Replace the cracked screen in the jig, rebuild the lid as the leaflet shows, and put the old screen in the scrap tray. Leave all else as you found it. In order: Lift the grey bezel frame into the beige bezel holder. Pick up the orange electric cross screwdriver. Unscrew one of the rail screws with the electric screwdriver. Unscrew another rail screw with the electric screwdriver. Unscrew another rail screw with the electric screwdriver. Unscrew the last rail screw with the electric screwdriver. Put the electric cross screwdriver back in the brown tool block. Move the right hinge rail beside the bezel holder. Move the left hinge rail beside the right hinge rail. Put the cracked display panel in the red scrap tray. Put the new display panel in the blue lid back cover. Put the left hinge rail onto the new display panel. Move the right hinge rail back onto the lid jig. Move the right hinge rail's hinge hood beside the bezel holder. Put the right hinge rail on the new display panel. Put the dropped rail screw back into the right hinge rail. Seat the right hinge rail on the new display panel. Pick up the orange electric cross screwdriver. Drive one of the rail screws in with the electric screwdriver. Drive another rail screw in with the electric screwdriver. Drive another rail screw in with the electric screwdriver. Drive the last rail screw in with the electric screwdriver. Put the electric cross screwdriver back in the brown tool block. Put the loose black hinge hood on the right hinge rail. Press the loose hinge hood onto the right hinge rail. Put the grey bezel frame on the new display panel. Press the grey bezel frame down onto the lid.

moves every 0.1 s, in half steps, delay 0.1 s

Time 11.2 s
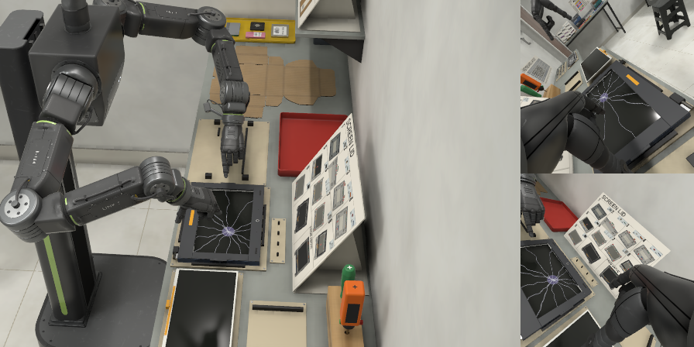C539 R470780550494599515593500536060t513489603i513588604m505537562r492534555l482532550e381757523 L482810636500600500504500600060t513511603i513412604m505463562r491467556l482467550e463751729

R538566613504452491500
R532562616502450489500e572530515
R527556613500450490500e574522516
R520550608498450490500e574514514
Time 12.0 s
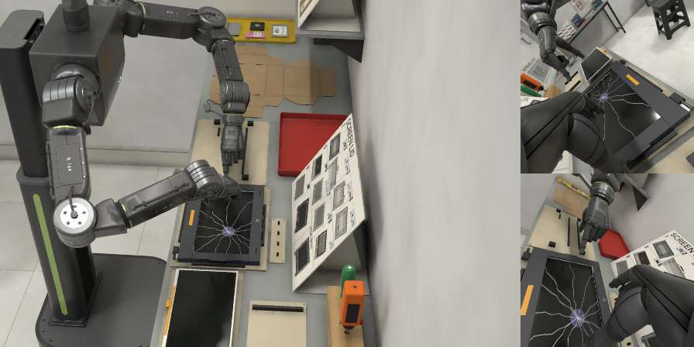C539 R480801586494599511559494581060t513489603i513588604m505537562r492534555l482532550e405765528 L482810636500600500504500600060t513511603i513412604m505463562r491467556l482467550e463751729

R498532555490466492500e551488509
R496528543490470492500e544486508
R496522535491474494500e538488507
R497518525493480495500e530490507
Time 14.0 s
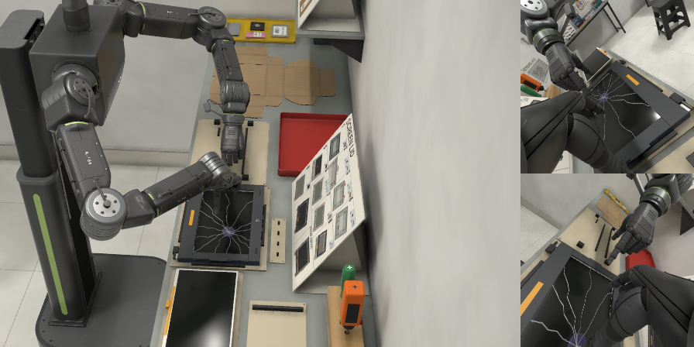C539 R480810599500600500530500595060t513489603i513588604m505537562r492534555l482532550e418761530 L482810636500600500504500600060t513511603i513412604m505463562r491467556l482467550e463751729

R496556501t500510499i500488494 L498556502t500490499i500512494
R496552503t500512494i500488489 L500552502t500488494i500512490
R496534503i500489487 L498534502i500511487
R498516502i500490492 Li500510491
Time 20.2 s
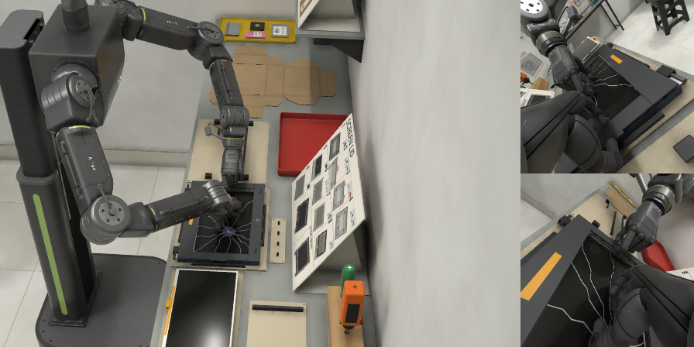C539 R480832600500600500530500595026t514514592i512569595m505537562r492534555l482533550e417770535 L482831636500600500504500600012t514478590i514444592m505463557r491465551l482466546e461761724

R492464402500478500500i501494497
R493482387500474500500i501494497
R494494381500472500500
R494500383500474500500
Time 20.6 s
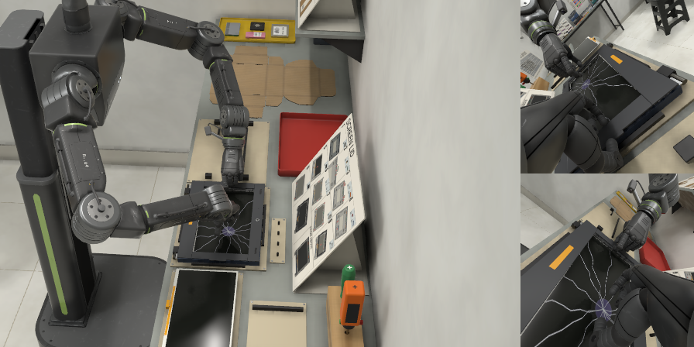C539 R479825585500600500520500598022t514516591i513565592m505537562r492534555l482533550e413763529 L482830636500600500504500600012t514478590i514444592m505463557r491465551l482466546e461761725

R494512401498478500500
R494528426498484502500i500499500
R496538456498490500500
R499540482
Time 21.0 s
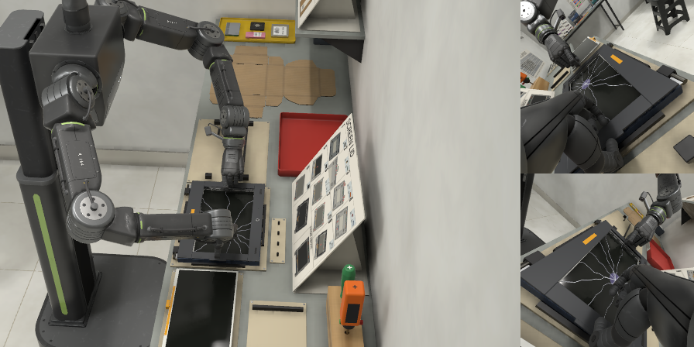C539 R479827567500600500506499600022t514516591i513563592m505537562r492534555l482533550e411761527 L482831636500600500504500600012t514478590i514444592m505463557r491465551l482466546e461761725

R499530496498498500500
hold
hold
Rt500503500i500497500
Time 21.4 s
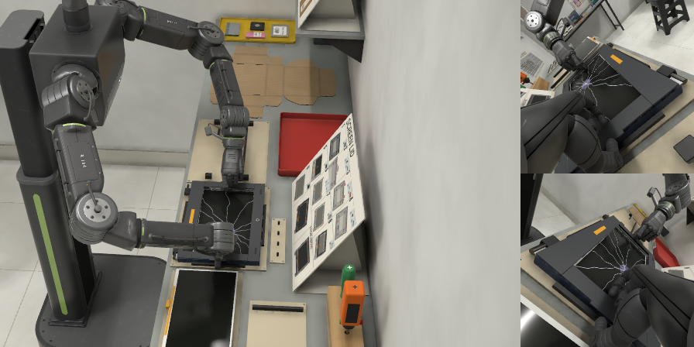C539 R479832565500600500504500600021t514516591i513563592m505537562r492534555l482533550e412763529 L482831636500600500504500600012t514478590i514444592m505463557r491465551l482466546e461761724

Rt501505500i501495500
Ri501495500
Rt500503500i500495500
Rt500502500i500499500
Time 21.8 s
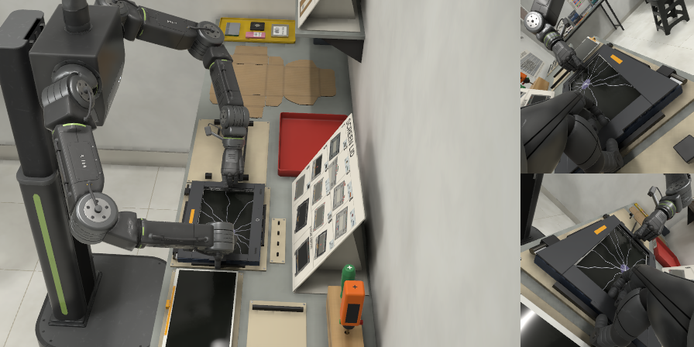C539 R479833565500600500504500600015t514520591i514559592m505537562r492534555l482533550e412763529 L482831636500600500504500600012t514478590i514444592m505463557r491465551l482466546e461761724

Rt499498500i500498499
Rt500502499i501495498m500500499r500500499l500500499
Rt500505498i501492497m500500497r500500497l500500498
R498496500t500507497i501491496l501500498 L498496500
R498480500t501508497i502490496m500500497l501500498 L498484502
R498464500m500500497r500500498l501501498e500478490 L498472502
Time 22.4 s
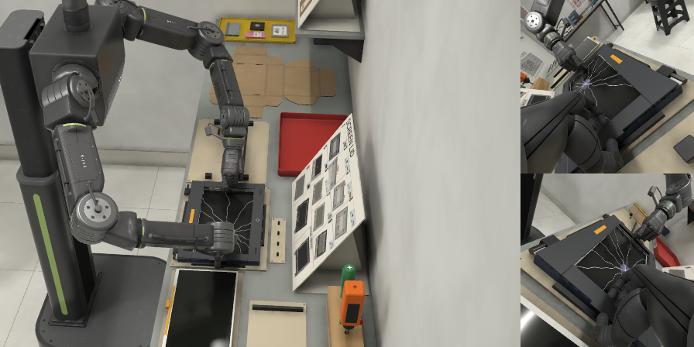C539 R479833565500600500504500600013t514521590i514556591m505537560r492534553l482533548e412763529 L482831636500600500504500600012t514478590i514444592m505463557r491465551l482466546e461761724

R498452500r500500498 L498464502
R496452501t500507498m500500497r500500498l500500498 L496464503
R496466503r500500498l500500498 L496474503
hold
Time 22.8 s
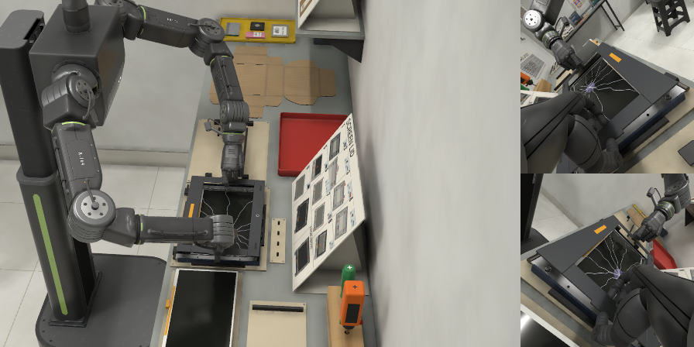C539 R479826565500600500504500600012t515522590i515556591m505537557r492534551l483533546e412759527 L482826636500600500504500600012t514478590i514444592m505463557r491465551l482466546e461759726

Rm500500498r500501498l500500498 L498496502
hold
hold
Rm500501498r499501499l500501499
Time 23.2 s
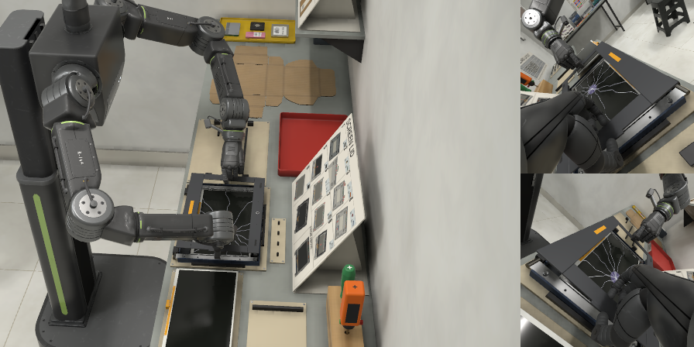C539 R479824565500600500504500600012t514522590i515556591m505537554r492534549l482533544e412759526 L482824636500600500504500600012t514478591i514444592m505463557r491465551l482466546e461758726

hold
hold
L496498503
Rr500501499l500501500
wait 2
R499498527 L499498529
R500498555 L499498557
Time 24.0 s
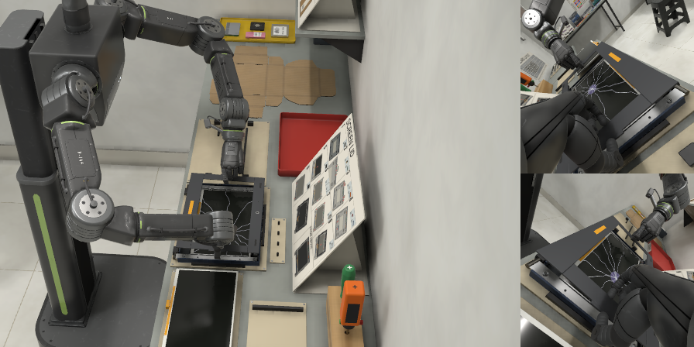C539 R479824565500600500504500600013t514522590i515556591m505538552r491536547l482535543e412759527 L481824636500600500504500600012t514478591i514444592m505463557r491465551l482466546e461758726

R500498587 L499498590
R502496607502498498500 L498498610502498500500
R502496620 L501498622e455480586
R501498624 L501498626e451476585
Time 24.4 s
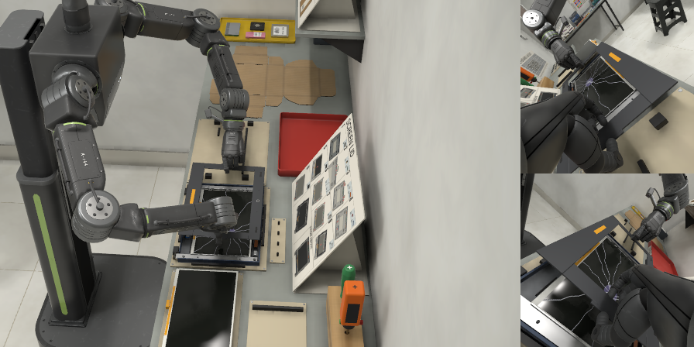C539 R479824579500600500504500600012t514522590i515556592m505538552r491536547l482535543e414761529 L481824651500600500504500600012t514478590i514444592m505463557r491465551l482466546e457757736

R501498626 L502500628500500498500e446476581
R501498626502500498500 L502500628
R502498628 L500500628
R502496628 L500498628502500500500
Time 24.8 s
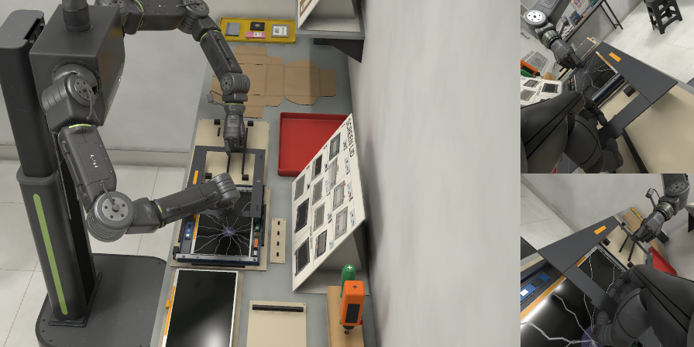C539 R479824600500600500503500600012t514522590i515556592m505538552r491536547l482535543e420767535 L482824672501600500503500600012t514478590i514444592m505463557r491465551l482466546e448753751

R501498626 L499498626
R501498626502500498500 L501498626
R503498626e552528572 L501498626502500500500
R501498626e553526575 L501498626
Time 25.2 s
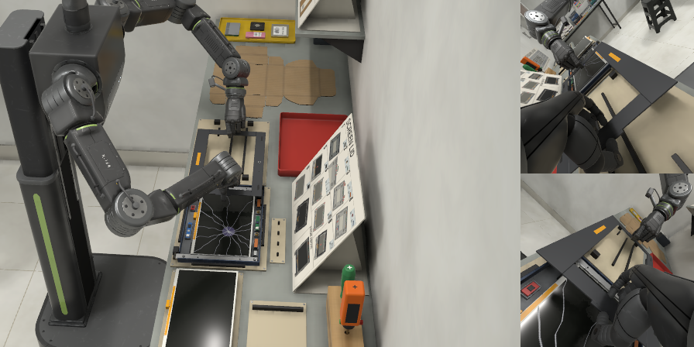C539 R480824622501600501503499600012t514522590i515556592m505538552r491536547l482535543e428774545 L482824693502600500503500600012t514478590i514444592m505463557r491465551l482466546e437750761

R501498624501498496500 L501500624
R502504620 L500504620502498498500
R500520598 L500520598
R501538571 L499538571
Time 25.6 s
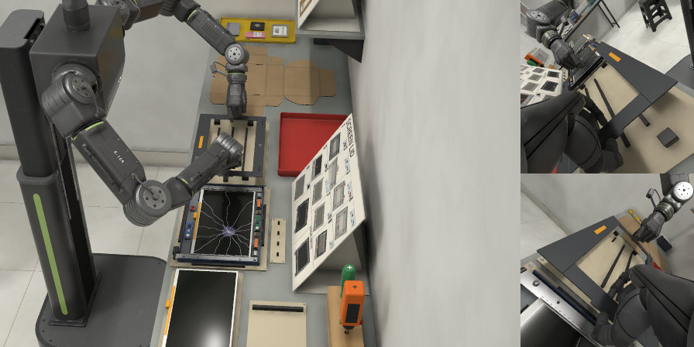C539 R481826645502600501502499600012t514522590i515556592m505538552r491536547l482535543e438779561 L482825716503600501502499600012t514478590i514444592m505463557r491465551l482466546e426746768

R499548539 L499548539e509514492
R499544514t501505498i501492497 L499544516t500499499i501504499
R498530502t500502499i500497499 L498530502i500501500
Rt500499500i500501500 Lt500501500i500499500
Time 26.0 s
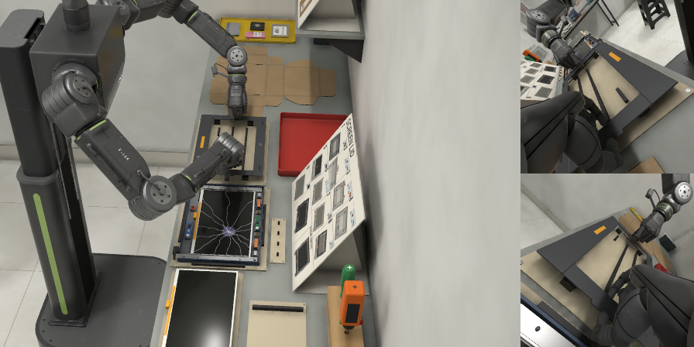C539 R481832650502600501502499600013t515522590i515556592m505538552r491536547l482535543e438782566 L483832721503600501502499600012t514478590i514444592m505463557r491465551l482466546e426748767

Rt499498500i500501500 Lt500502500i500499500
Rt499497500i500501500 Lt500503500i500498500
Rt499497500i500502500 Lt500503500i500498500
Rt500497500i500503499 Lt499503500i499496500
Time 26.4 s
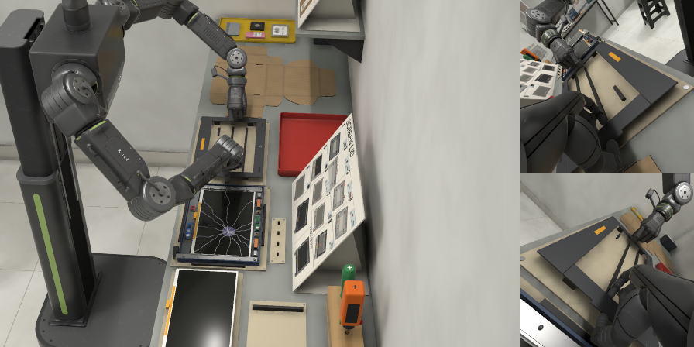C539 R481834650503600501502499600016t514520590i514559592m505538552r491536547l482535543e438783567 L482833721503600501502499600015t514480590i514441592m505463557r491465551l482466546e427749767

hold
Rm500499504r500498502l501498502 Lm500500503r500500502l500500501
Rm500499505r500498503 Lt500501500m500500504l500501503
Lm500500504l500501503
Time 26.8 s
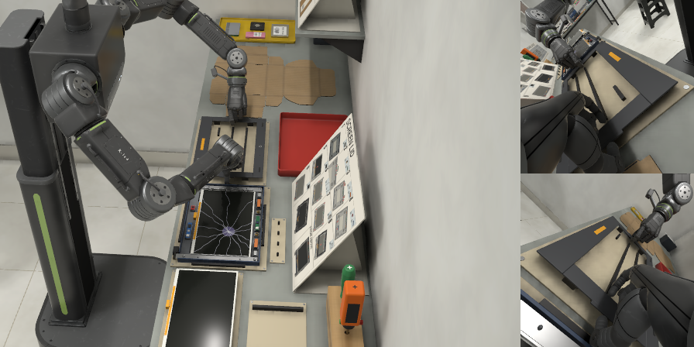C539 R481834650503600501502499600019t514518590i514561591m505537554r491535548l482534544e438783567 L483833721503600501502499600019t513483590i514438592m505463558r491465551l482466546e427749767

Rl500500501 Lm500500503r500500502
Rt500499500r500500501l500500501 Ll500500502
Rr500500501
Rl500500501 Lr500500501
Rr500500501 Lr500501501
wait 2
Lr500501501
R497500494 L499496494
Rt500498501
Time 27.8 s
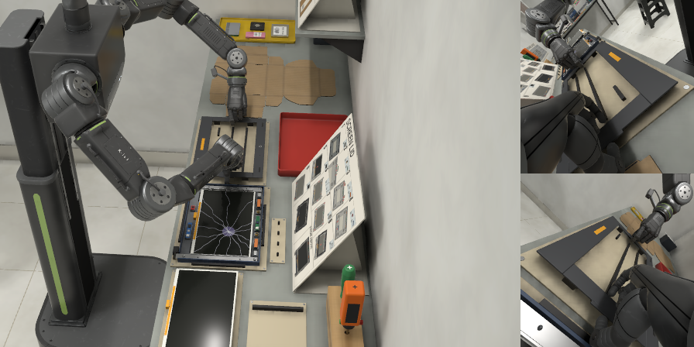C539 R481834650503600501502499600019t514518590i514561591m505537557r492534551l482533546e438783567 L483833721503600501502499600020t513483590i514438592m505463562r492466555l482467550e427749767

hold
hold
R499498496
R499494496 L498492498
R499482496t500497500e502482500 L498482498e504484497
